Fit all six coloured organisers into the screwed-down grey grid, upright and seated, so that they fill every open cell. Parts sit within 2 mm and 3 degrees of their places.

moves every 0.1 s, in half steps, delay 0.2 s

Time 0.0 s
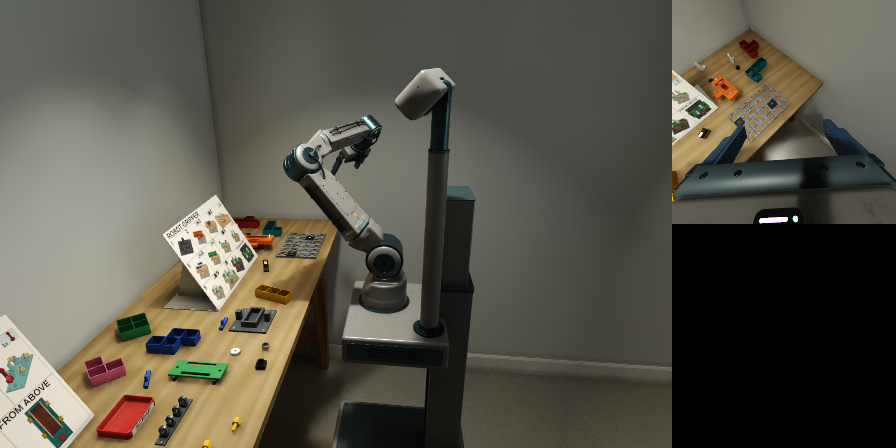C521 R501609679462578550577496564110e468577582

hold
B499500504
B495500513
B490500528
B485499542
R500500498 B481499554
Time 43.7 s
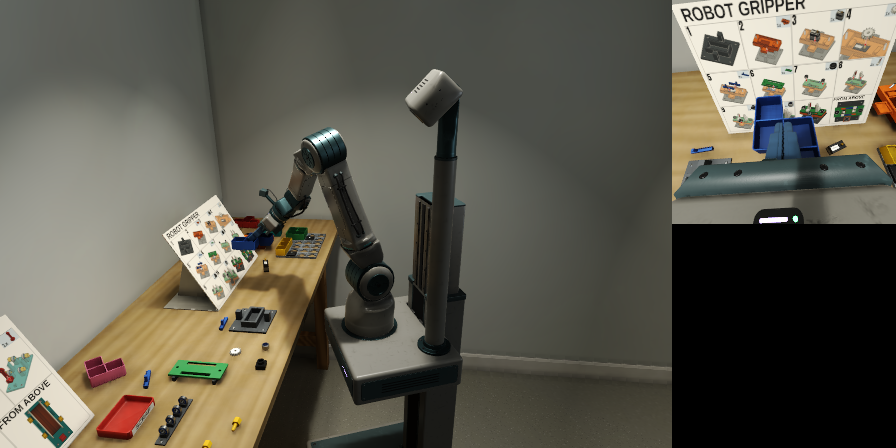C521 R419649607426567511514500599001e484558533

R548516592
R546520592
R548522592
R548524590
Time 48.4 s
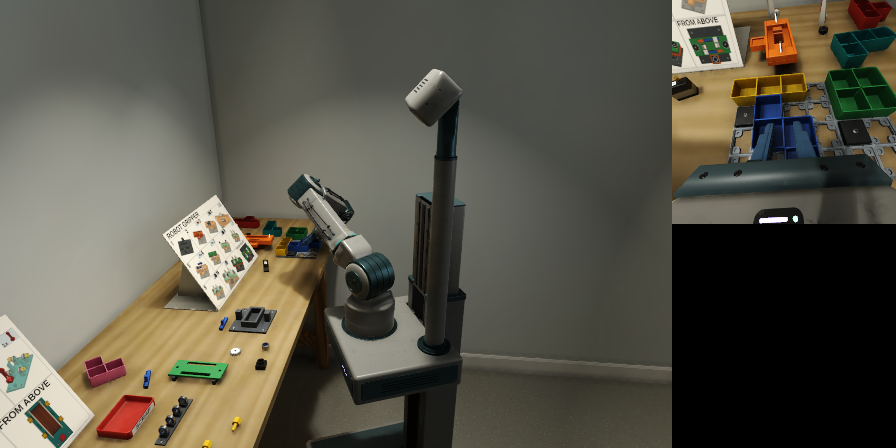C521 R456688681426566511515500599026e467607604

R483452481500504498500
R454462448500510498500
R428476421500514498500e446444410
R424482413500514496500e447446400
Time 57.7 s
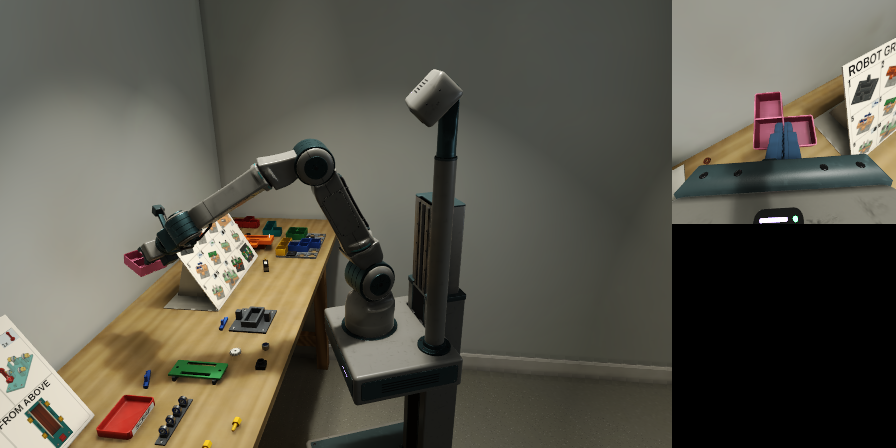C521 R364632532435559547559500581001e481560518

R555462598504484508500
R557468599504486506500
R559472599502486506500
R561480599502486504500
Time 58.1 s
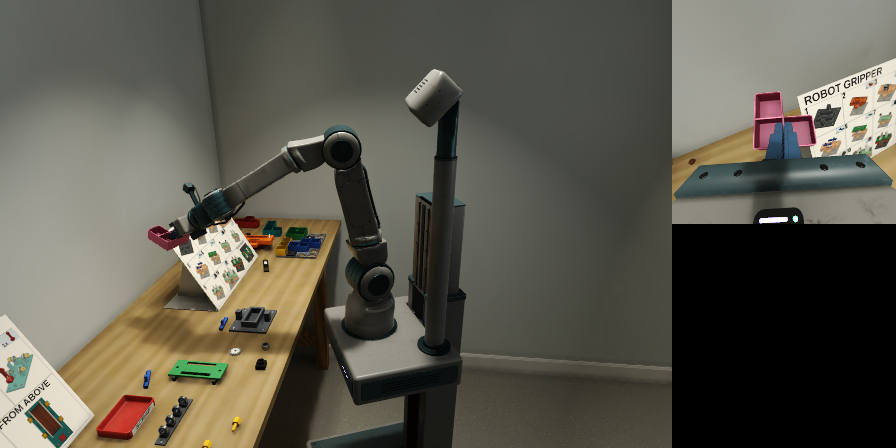C521 R376621556425552540547500588001e503554532

R565488599502488502500
R565494597502488502500
R567500597500488500500
R569508597500490498500
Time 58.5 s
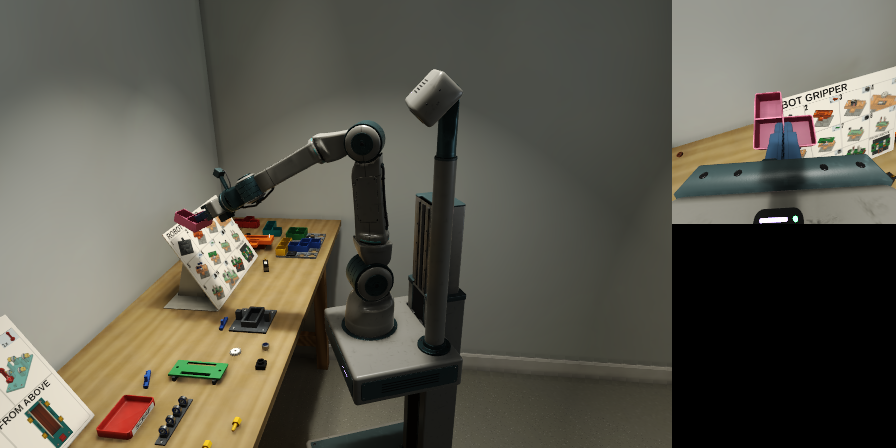C521 R388618574420550534539500592001e514553537

R569512597500490496500
R571520595498490494500
R570526593498492494500
R570530591500492494500
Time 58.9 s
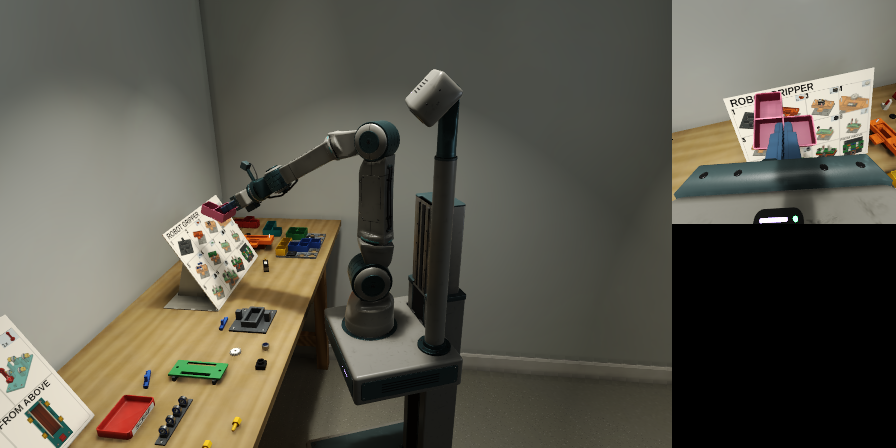C521 R402619595418550526531500595001e520553539

R570536591500492492500
R572542589498494490500
R570546585498494490500
R570550583497494488500
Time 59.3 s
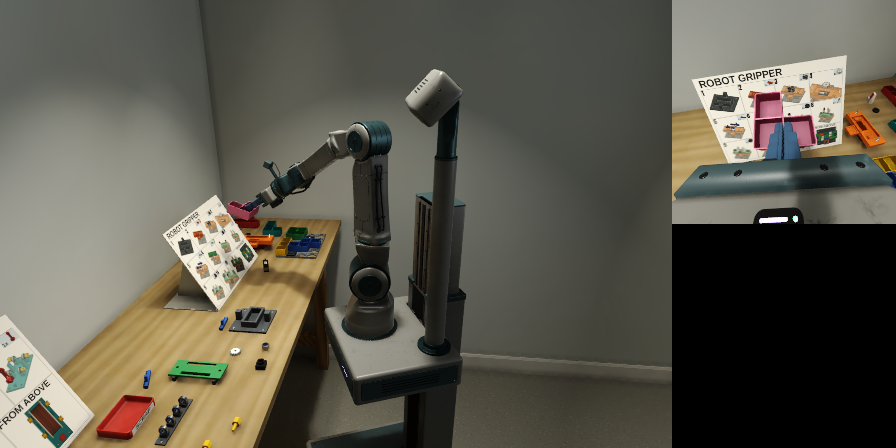C521 R418625615419554520524500597001e513553540

R570554583497496488500
R570558581497496488500
R570560579497496488500
R568566577497496488500
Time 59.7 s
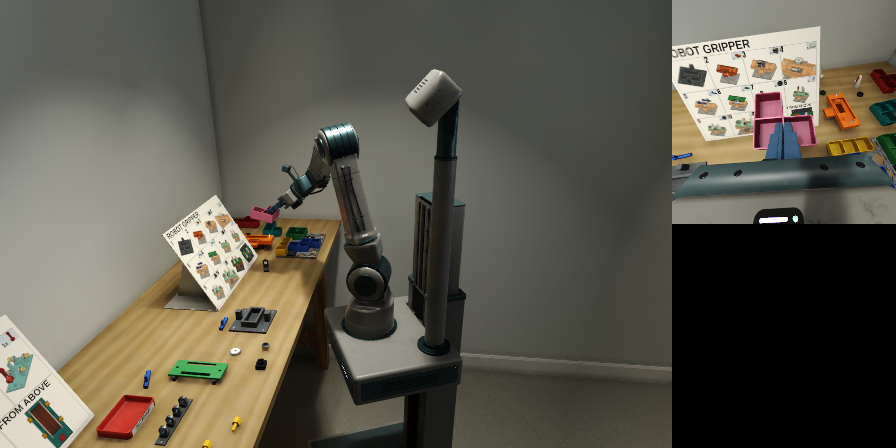C521 R433636633423561516520500598001e492557548

R566570575499498488500
R563574571499498488500
R563576569497498488500
R559584565497498488500
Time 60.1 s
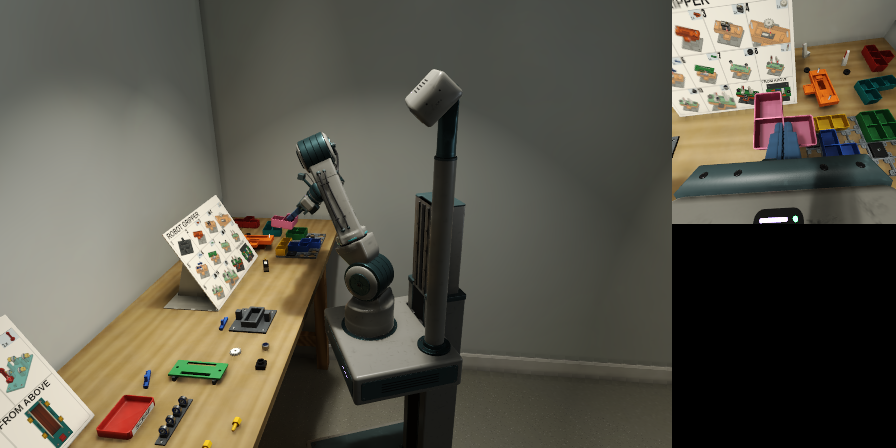C521 R448650650428568513518500598001e478567566

R553588558500498490500
R540574542500498492500
R529554529500500494500
R517532517
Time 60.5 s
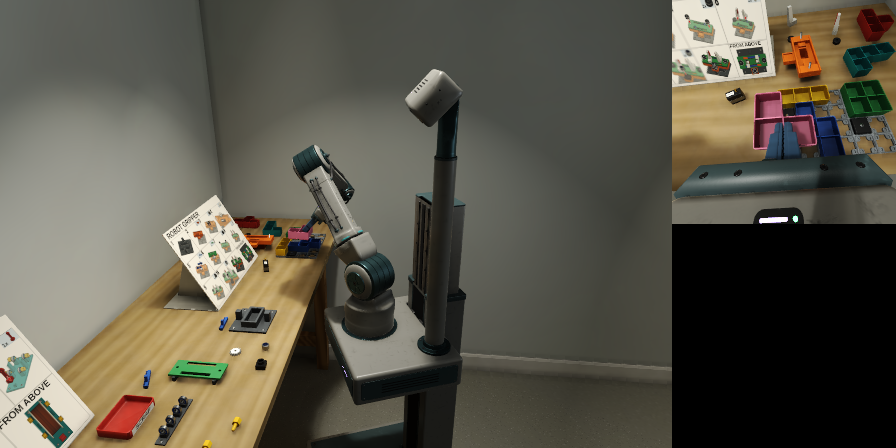C521 R461668664433574510516501599001e474581586

R508518510500500498500e493518514
hold
R500504500
hold
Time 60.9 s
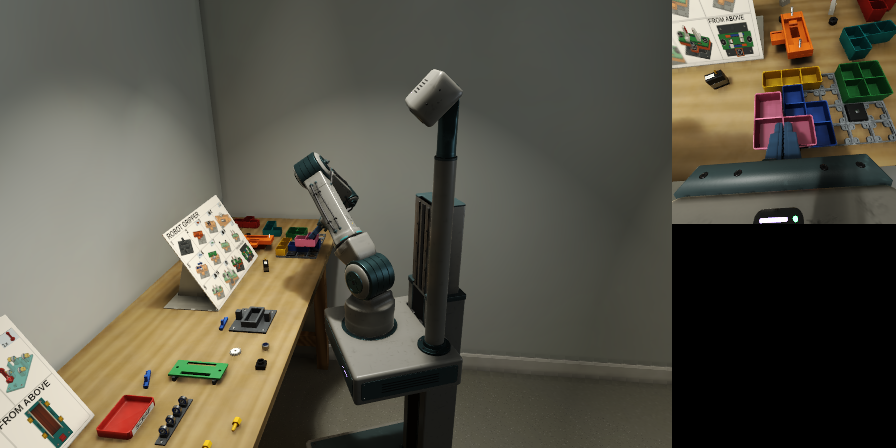C521 R465676669435576509515501599001e474587593

R502500500
hold
hold
R500504500
R498512500502498500500
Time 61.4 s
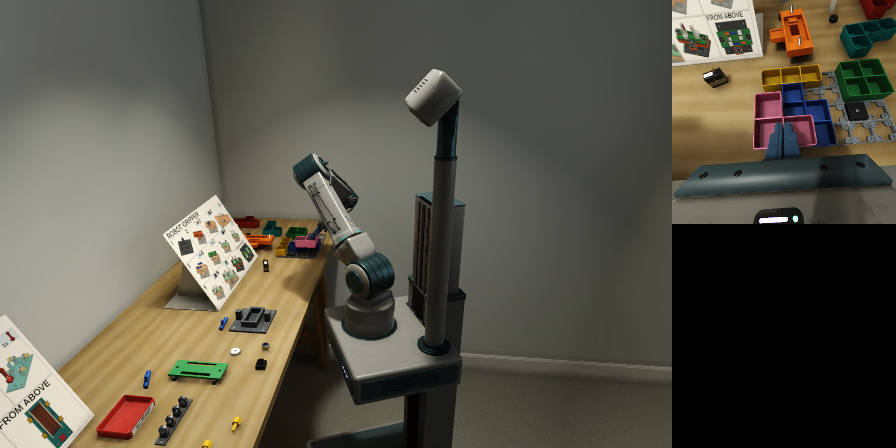C521 R465676669436576509515501599001e473587593

R498518500
R500522500
R502526500
R500528500
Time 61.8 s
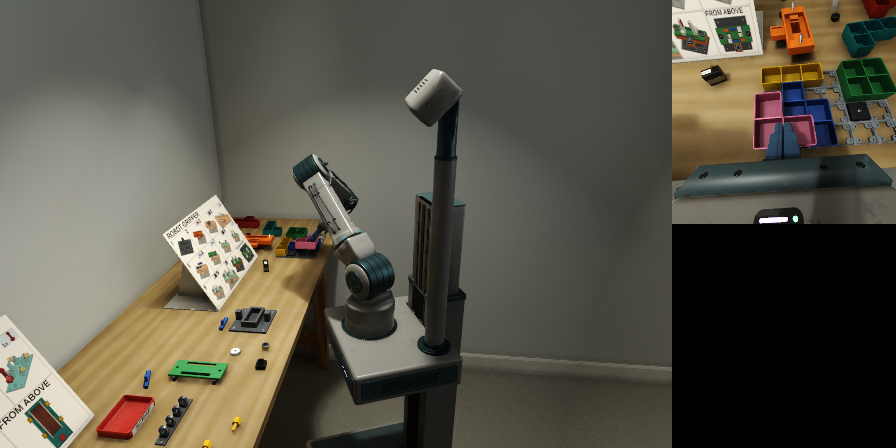C521 R465679669436576509514500599001e473588594

R500528500
R500524500
R500520500
R500516500
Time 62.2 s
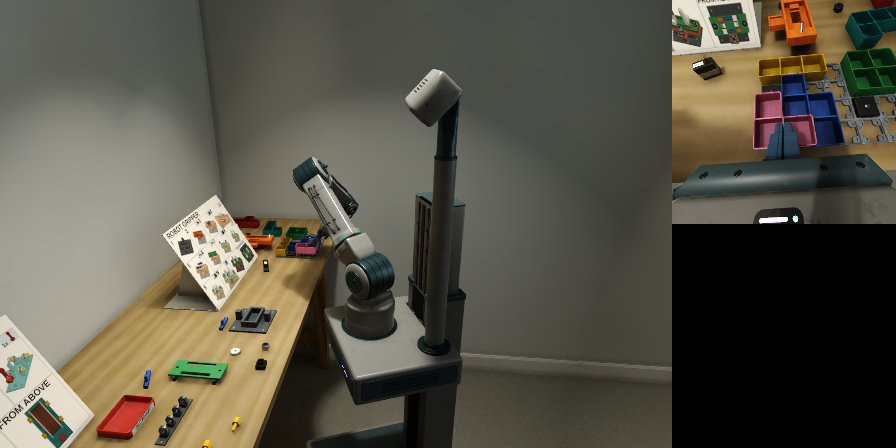C521 R465685669436576509514500599001e473591596

R500510500
hold
hold
R500506500500500500525
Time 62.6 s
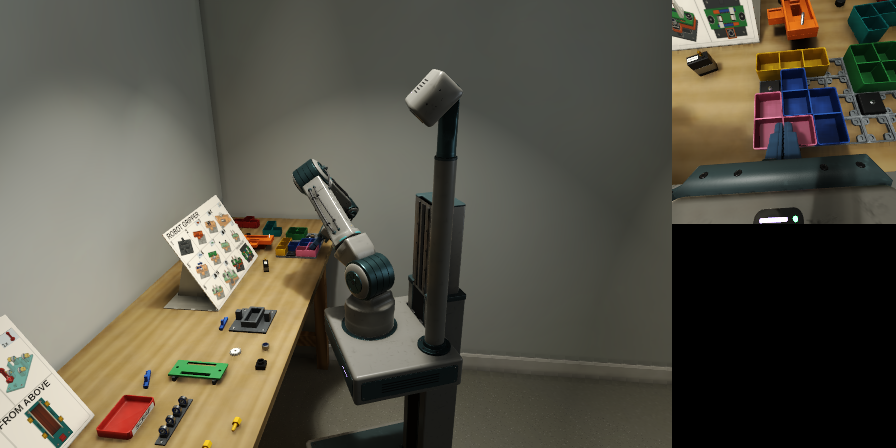C521 R465687669435576510514500599001e472593597

hold
hold
hold
R500484500
R500458500
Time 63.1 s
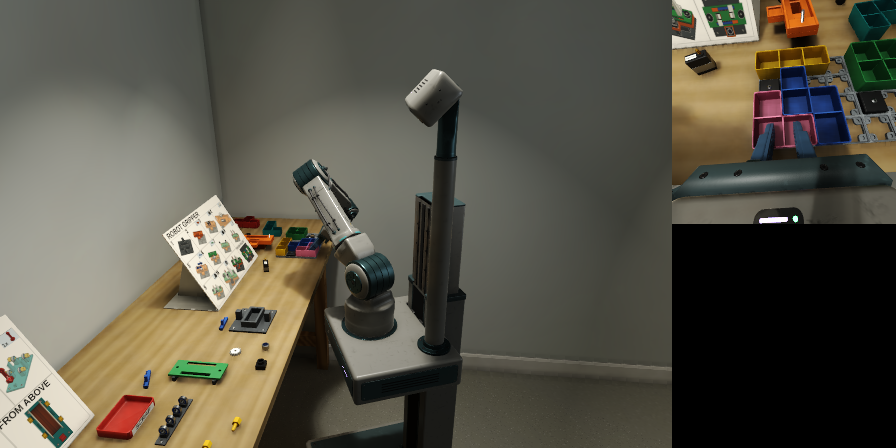C521 R465688669435576509514500599026e472593598

R500432498
R500418498e504464468
R500420500
R500434500
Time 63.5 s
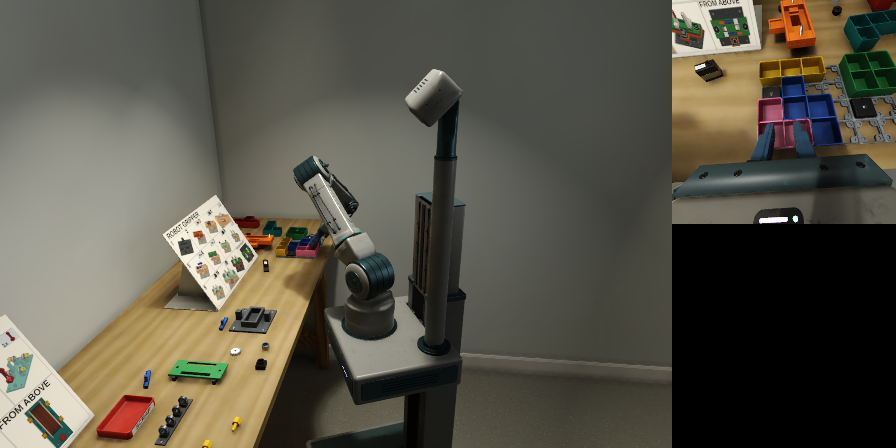C521 R465680669435576510514500599026e474589594

R500454500
R500476500
R500490500
hold
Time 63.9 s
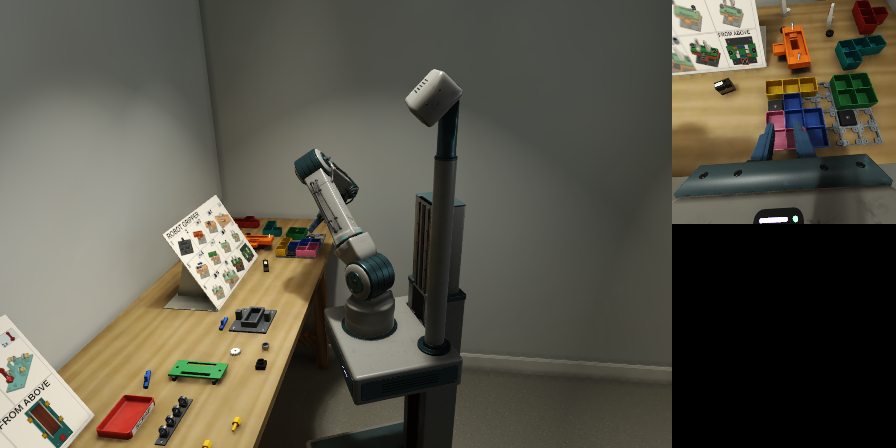C521 R465666669435576510514500599026e475583589

hold
hold
B500500499
B496500490
B490500474
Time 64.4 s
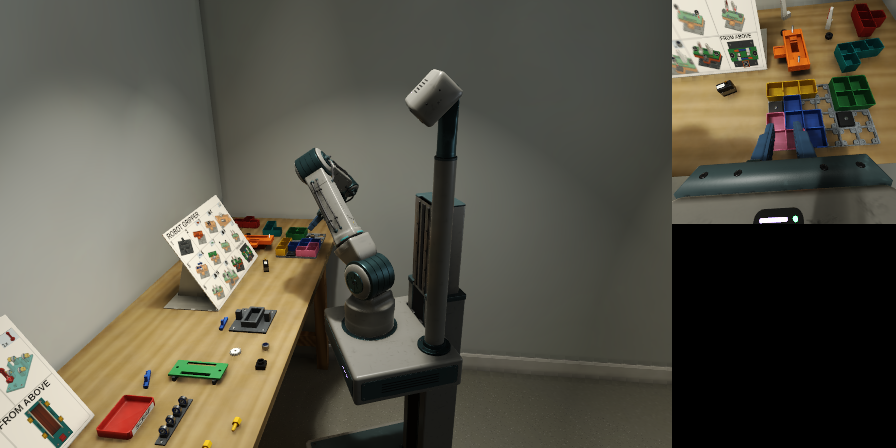C521 R465665669435576509514500599026e475582589

R504500502 B483501455
R506500502500502500500 B478501441
B475502435
B474502436
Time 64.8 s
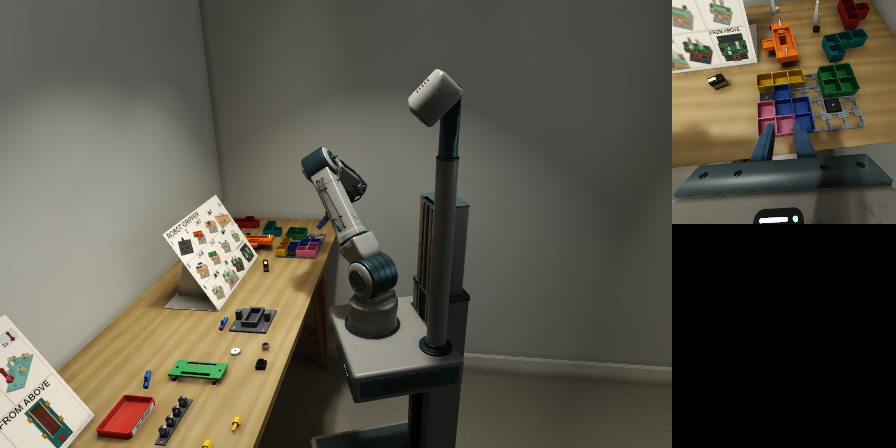C521 R478665674436576514521500598026e483582593

B477501442
B482501455
B488500469
B494500486
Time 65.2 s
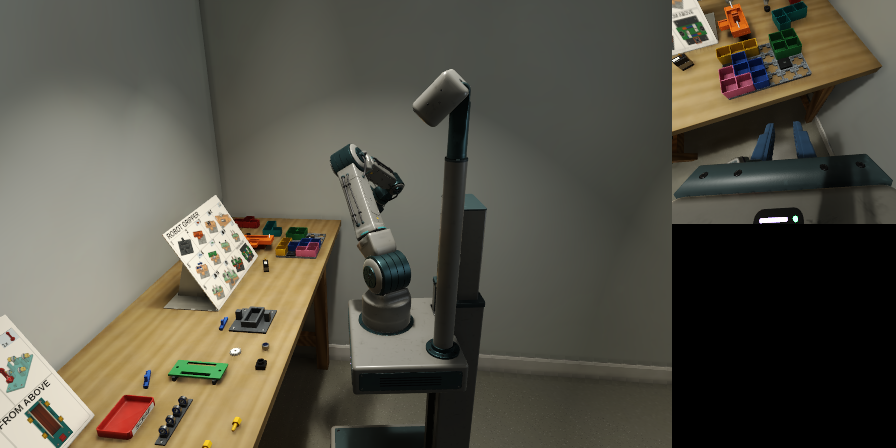C521 R516665683440576526540500592026e505582602

R496500500 B499500495
B501500493
B501500484
B500500474
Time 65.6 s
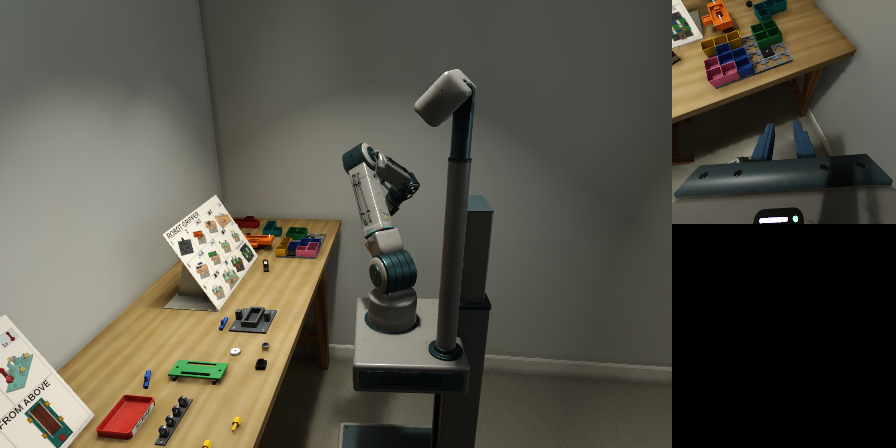C521 R528665684442576530545500589026e512582605

B500500466
B500500460
R502500500 B500500455
B500500450
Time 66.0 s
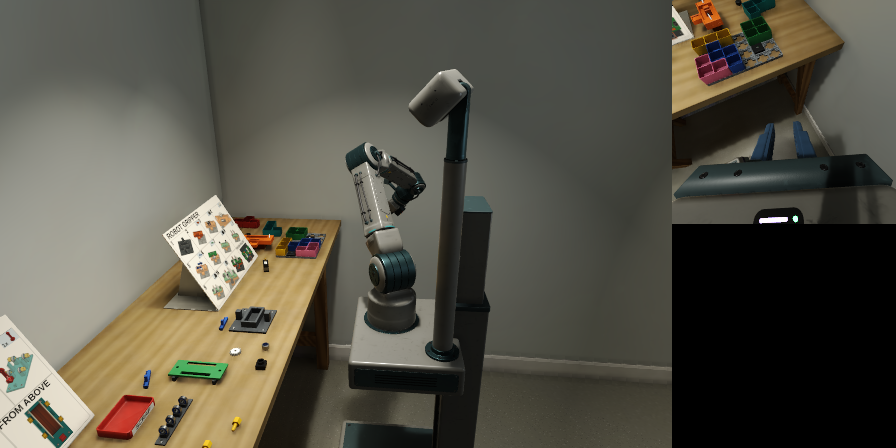C521 R537665685444576534551500586026e516582607

B500500444
B500500438
B500500433
B500500429
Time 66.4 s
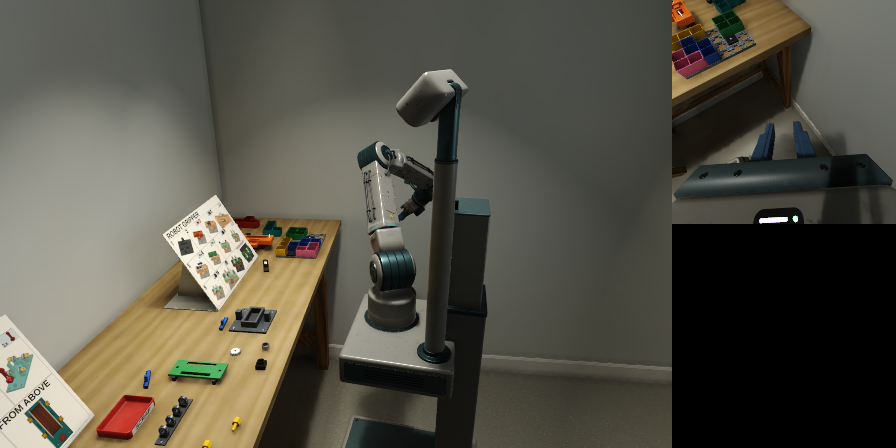C521 R563665685451576543565500576026e531582611

R502498498 B500500426
B500500422
B500500419
R500500500 B500500416
